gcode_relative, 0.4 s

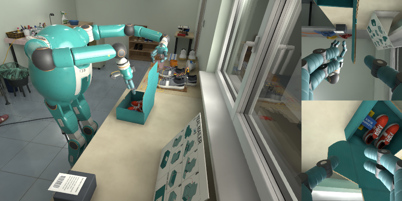R 541 -188 1030, 18 31 -93, -61 78 15, 38, tips 0 -28 146, 12 27 147, -12 27 147. L 600 148 1100, 1 -90 -43, 100 1 0, 38, tips 0 28 145, 12 -27 147, -12 -27 146. Base. Camera 842 -1039 1476, -19 85 -49, 96 26 6

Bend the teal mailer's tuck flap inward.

T1 G91 G1 X18.7 Y-9.3 Z11.0 A1.2 B-1.4 C15.8 S38.1
T2 G91 G1 X0.0 Y0.0 Z0.0 A0.0 B0.0 C0.0 S38.1
